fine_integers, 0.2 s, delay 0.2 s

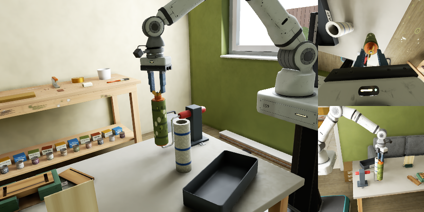R 629 -158 267, 0 -1 -100, 49 -87 1, 36. Base. Camera 1001 632 467, -41 -86 -29, -89 45 -8
62900,-15771,26747,30336,7941,-1,3644,0,0,0

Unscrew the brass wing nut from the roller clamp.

62896,-15764,26170,30372,7810,-10,44,22,0,0
